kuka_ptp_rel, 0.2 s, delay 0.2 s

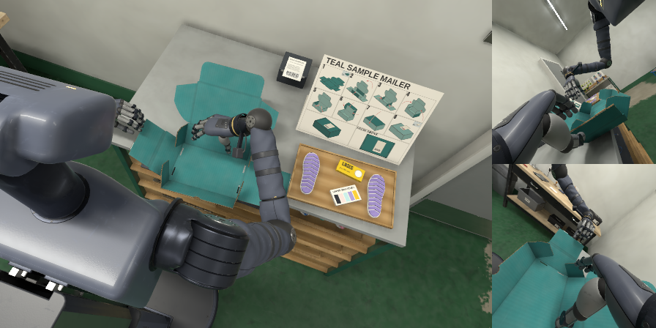R joints 25 24 -27 104 71 -85 -51, 452 -74 974, 0 14 -99, 1 99 14, 96, tips 15 -12 123, 21 106 124, 4 106 125, -12 107 122, -28 104 102. L joints 9 43 -23 83 133 -74 -101, 425 187 946, 6 -74 -67, -4 67 -74, 39, tips 15 -20 124, 21 -74 126, 4 -74 126, -13 -74 122, -28 -77 109. Torso joints 815. Base. Camera -39 -268 1856, 46 7 -88, 32 -94 10

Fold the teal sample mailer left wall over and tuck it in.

R: PTP_REL {A1 0.04, A2 -0.03, A3 -0.02, A4 -0.07, A5 -0.01, A6 0.00, A7 -0.01}
L: PTP_REL {A1 0.52, A2 -1.83, A3 -0.85, A4 -1.70, A5 -1.10, A6 0.22, A7 -1.01}
